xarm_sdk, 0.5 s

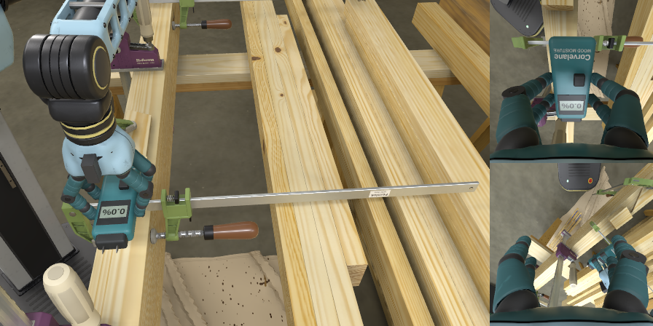R 398 -82 1242, 0 0 -100, 0 100 0, 112, tips 19 -66 131, 19 66 131, -19 66 131, -19 -66 131. L 546 50 1065, 0 1 -100, 71 71 0, 48, tips 19 33 131, 19 -32 131, -19 -32 131, -19 33 131. Camera 924 -114 1515, -45 54 -71, 76 65 1
right.set_servo_cartesian([398.4, -82.3, 1241.5, -179.9, -0.1, 180.0])
right.set_gripper_position(850)
right.move_thumb(18.6, -65.9, 131.2)
right.move_index(18.6, 65.7, 131.2)
right.move_middle(-18.6, 65.7, 131.2)
right.move_ring(-18.6, -65.7, 131.2)
left.set_servo_cartesian([546.2, 50.3, 1065.3, 179.8, -0.5, 134.9])
left.set_gripper_position(368)
left.move_thumb(18.6, 32.7, 131.0)
left.move_index(18.6, -31.8, 131.1)
left.move_middle(-18.6, -31.9, 130.9)
left.move_ring(-18.6, 32.7, 131.2)

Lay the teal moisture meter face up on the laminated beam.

right.set_servo_cartesian([398.3, -82.8, 1241.5, -179.9, 0.0, 180.0])
left.set_servo_cartesian([549.7, 8.0, 1028.3, 179.8, 0.2, 134.9])
left.set_gripper_position(257)
left.move_thumb(18.6, 19.7, 128.6)
left.move_index(18.6, -10.6, 125.5)
left.move_middle(-18.6, -10.7, 125.4)
left.move_ring(-18.6, 12.5, 126.5)
